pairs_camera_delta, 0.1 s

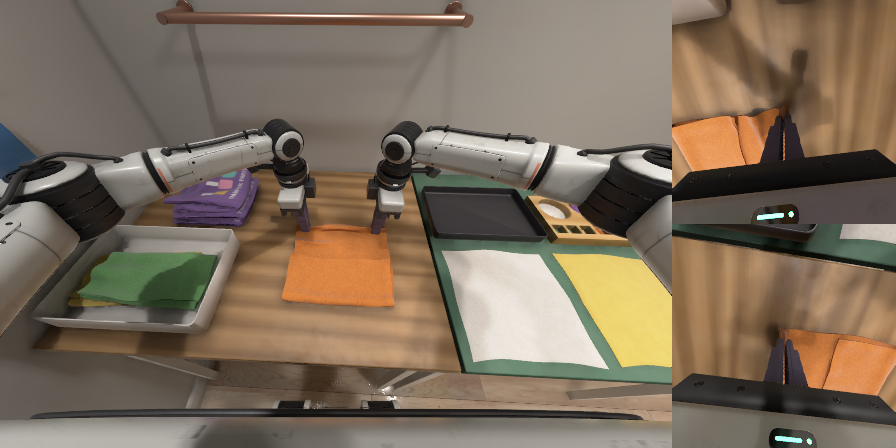R 108 11 616, -5 62 79, -5 78 -62, 4. L -84 6 621, 6 62 78, 5 -78 62, 4. Base. Head 0 50. Camera 1280, 0 -64 -77

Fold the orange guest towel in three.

R: position x=+0 y=-2 z=-14 rotation rx=+1.5 ry=+0.0 rz=+0.0 grip=-4 | L: position x=+0 y=-3 z=-14 rotation rx=+1.6 ry=+0.2 rz=-0.1 grip=-4 | base forward=+0 left=+0 turn_left=+0.0
